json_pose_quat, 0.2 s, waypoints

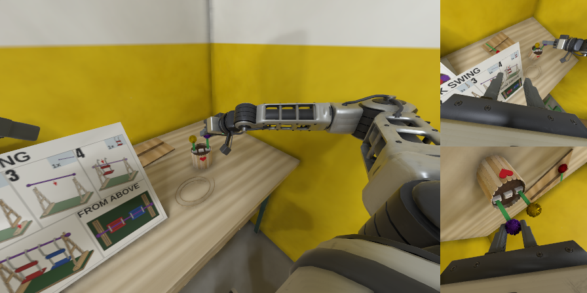R 553 -269 920, 78 19 -59, 6 93 37, 28. L 409 99 1119, 54 -46 -71, -65 -76 0, 44. Base. Camera 113 -47 1217, 68 -44 -59, -54 -84 0
{"right": {"position": [0.553, -0.269, 0.920], "rotation": [0.422, 0.106, 0.886, 0.156], "gripper": 0.028}, "left": {"position": [0.409, 0.099, 1.119], "rotation": [0.133, 0.868, -0.318, 0.358], "gripper": 0.044}, "base": [0.000, 0.000, 0.000]}

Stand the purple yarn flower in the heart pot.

{"right": {"position": [0.553, -0.270, 0.913], "rotation": [0.421, 0.106, 0.887, 0.156], "gripper": 0.000}}
